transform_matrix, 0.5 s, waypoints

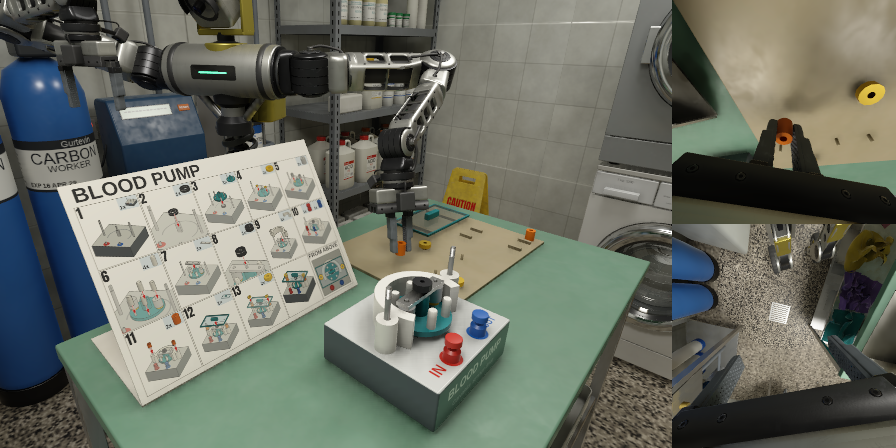R 295 -172 314, 0 0 -100, 0 100 0, 110. L 241 484 53, 23 15 -96, -54 84 0, 19. Base. Camera 1026 580 440, -88 -26 -40, -29 96 1
right matrix: -1.000 0.001 0.003 0.295 0.001 1.000 0.000 -0.172 -0.003 0.000 -1.000 0.314; gripper: 0.110
left matrix: -0.808 -0.540 0.234 0.241 -0.519 0.842 0.149 0.484 -0.278 -0.001 -0.961 0.053; gripper: 0.019
base: 0.000 0.000 0.000

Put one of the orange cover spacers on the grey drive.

left matrix: -0.808 -0.540 0.234 0.418 -0.519 0.841 0.149 0.501 -0.278 -0.001 -0.961 0.137; gripper: 0.000
